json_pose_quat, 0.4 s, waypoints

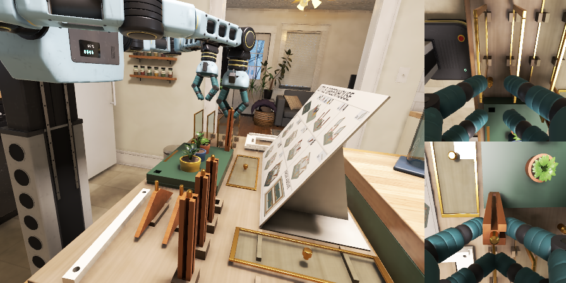R 500 127 166, -2 0 -100, -100 1 2, 11, tips 19 -14 129, 19 13 130, -19 5 127, -19 -5 127. L 367 278 193, 0 -18 -98, 100 0 0, 14, tips 19 15 131, 19 -15 131, -19 -15 131, -19 15 131. Base. Camera 591 -596 295, -19 93 -30, 97 22 7
{"right": {"position": [0.500, 0.127, 0.166], "rotation": [0.009, 0.704, -0.710, -0.008], "gripper": 0.011, "thumb": [0.019, -0.014, 0.129], "index": [0.019, 0.013, 0.130], "middle": [-0.019, 0.005, 0.127], "ring": [-0.019, -0.005, 0.127]}, "left": {"position": [0.367, 0.278, 0.193], "rotation": [0.062, 0.706, 0.703, -0.064], "gripper": 0.014, "thumb": [0.019, 0.015, 0.131], "index": [0.019, -0.015, 0.131], "middle": [-0.019, -0.015, 0.131], "ring": [-0.019, 0.015, 0.131]}, "base": [0.000, 0.000, 0.000]}

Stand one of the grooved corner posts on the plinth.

{"right": {"position": [0.499, 0.129, 0.149], "rotation": [0.012, 0.704, -0.710, 0.004], "gripper": 0.000, "thumb": [0.019, 0.007, 0.119], "index": [0.019, -0.019, 0.110], "middle": [-0.019, -0.019, 0.111], "ring": [-0.019, 0.019, 0.111]}, "left": {"rotation": [0.061, 0.706, 0.703, -0.064], "gripper": 0.015, "thumb": [0.019, 0.015, 0.132], "ring": [-0.019, 0.016, 0.131]}}
